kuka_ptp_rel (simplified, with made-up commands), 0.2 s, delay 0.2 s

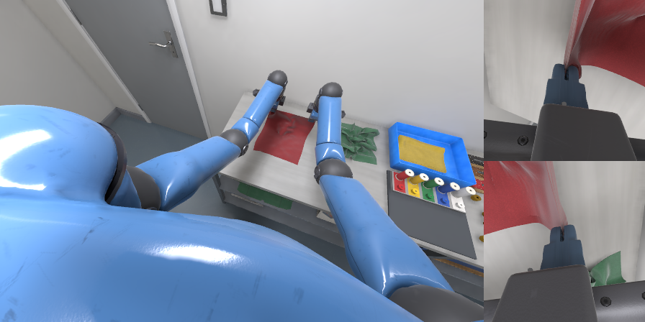R joints -11 49 54 -3 -85 -80, 755 -97 934, 32 1 -95, 95 1 32, 2. L joints -11 48 55 -4 -85 -79, 753 104 933, 32 0 -95, -95 -1 -32, 2. Torso joints 657. Base. Camera 90 24 1564, 44 17 -88, 36 -93 0

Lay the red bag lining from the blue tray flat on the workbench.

R: PTP_REL {A1 -0.10, A2 -1.06, A3 -4.37, A4 -1.18, A5 9.46, A6 0.80}
R: GRIP(26.0)
L: PTP_REL {A1 -0.17, A2 -0.82, A3 -4.79, A4 -1.22, A5 9.47, A6 0.83}
L: GRIP(26.0)
